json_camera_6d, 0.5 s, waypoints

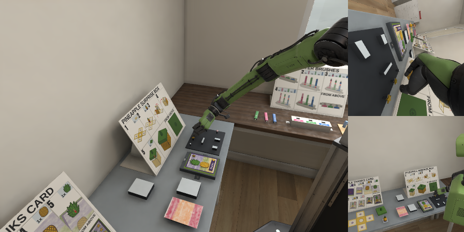R 109 90 1115, -66 57 48, -28 41 -87, 17, tips 15 25 124, 15 70 126, 6 44 74, -10 40 66. Camera 728, -2 -85 -53
{"arm": {"position": [0.109, 0.090, 1.115], "rotation": [0.695, 0.709, 0.117, -0.276, 0.413, -0.868], "gripper": 0.017, "thumb": [0.015, 0.025, 0.124], "index": [0.015, 0.070, 0.126], "middle": [0.006, 0.044, 0.074], "ring": [-0.010, 0.040, 0.066]}}

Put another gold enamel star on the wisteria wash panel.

{"arm": {"position": [0.112, 0.115, 1.133], "rotation": [0.651, 0.743, 0.155, -0.334, 0.463, -0.821], "gripper": 0.017, "thumb": [0.014, 0.025, 0.124], "index": [0.015, 0.069, 0.126], "middle": [0.006, 0.044, 0.074], "ring": [-0.010, 0.040, 0.066]}}
